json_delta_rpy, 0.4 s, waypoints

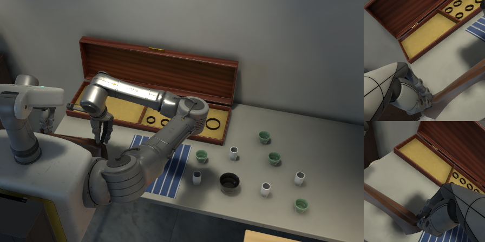R 448 10 144, -37 0 -93, 93 0 -37, 0, tips 17 42 134, 25 55 136, 6 54 134, -11 51 132. L 447 222 144, -38 0 -93, -93 0 38, 0, tips 17 -41 135, 25 -53 135, 8 -55 135, -11 -51 132. Base. Camera -547 -536 1382, 68 16 -72, 24 -97 2

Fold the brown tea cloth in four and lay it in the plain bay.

{"right": {"position": {"x": -24.7, "y": -0.3, "z": -1.5}, "rotation": {"roll": -0.2, "pitch": 8.5, "yaw": 0.0}, "thumb": {"thumb_x": 4.7, "thumb_y": 36.6, "thumb_z": -19.8}, "index": {"index_x": -6.0, "index_y": -22.7, "index_z": -11.3}, "middle": {"middle_x": -0.3, "middle_y": -8.4, "middle_z": -4.1}, "ring": {"ring_x": 0.0, "ring_y": 0.8, "ring_z": 0.0}}, "left": {"position": {"x": -25.0, "y": 0.4, "z": -1.7}, "rotation": {"roll": -0.3, "pitch": 8.7, "yaw": -0.3}, "thumb": {"thumb_x": 4.9, "thumb_y": -39.6, "thumb_z": -21.0}, "index": {"index_x": -6.5, "index_y": 22.2, "index_z": -10.8}, "middle": {"middle_x": -2.4, "middle_y": 12.1, "middle_z": -6.7}}, "base": {"forward": -0.2, "left": 0.1, "turn_left": 0.0}}
